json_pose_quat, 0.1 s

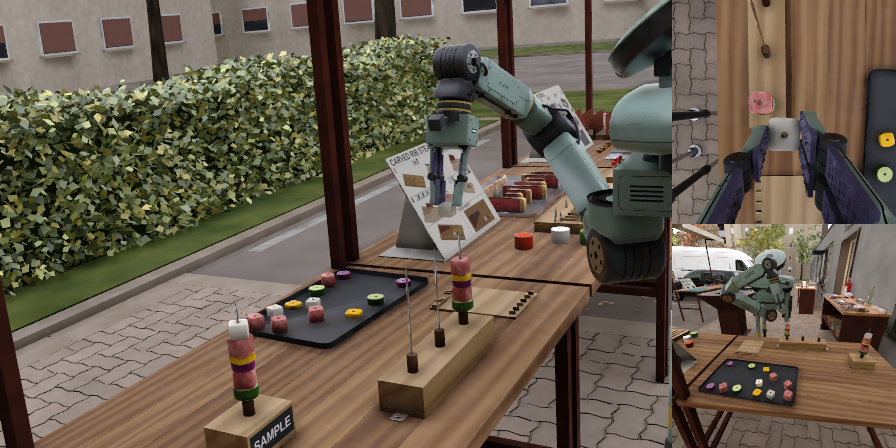R 511 140 1108, 1 29 -96, 100 -1 0, 26. Base. Camera -79 1475 1437, 52 -82 -24, -86 -51 -9
{"arm": {"position": [0.511, 0.140, 1.108], "rotation": [0.101, -0.703, -0.697, -0.105], "gripper": 0.026}, "base": [0.000, 0.000, 0.000]}

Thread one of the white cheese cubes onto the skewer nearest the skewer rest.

{"arm": {"position": [0.484, 0.165, 1.106], "rotation": [0.106, -0.699, -0.699, -0.106], "gripper": 0.000}}
